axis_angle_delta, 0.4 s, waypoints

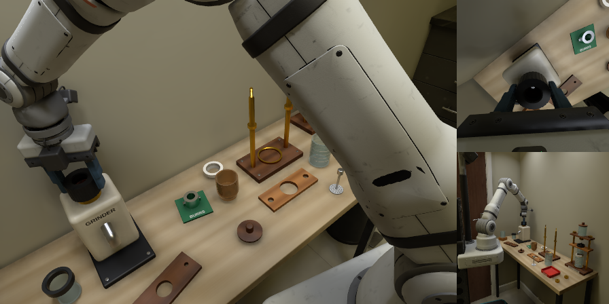R 474 416 205, 0 1 -100, -27 -96 -1, 58. Camera -11 274 608, 72 -24 -65, -37 -92 -7

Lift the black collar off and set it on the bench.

position: -0.1 -0.3 3.3; rotation: 0.11 0.03 -0.99 0.3; gripper: 4.8
